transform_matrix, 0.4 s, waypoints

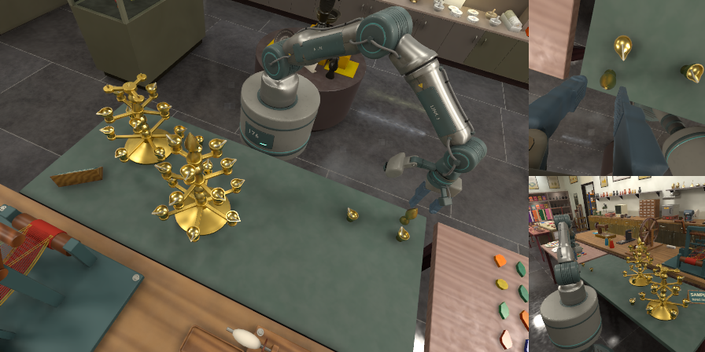R 215 642 117, -1 0 -100, 20 -98 0, 47. Base. Camera 921 423 878, -53 -25 -81, -54 84 9
matrix: 0.979 0.203 -0.011 0.215 0.203 -0.979 -0.002 0.642 -0.011 0.000 -1.000 0.117; gripper: 0.047
base: 0.000 0.000 0.000

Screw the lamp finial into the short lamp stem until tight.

matrix: 0.979 0.203 -0.004 0.214 0.203 -0.979 -0.002 0.642 -0.004 0.001 -1.000 0.055
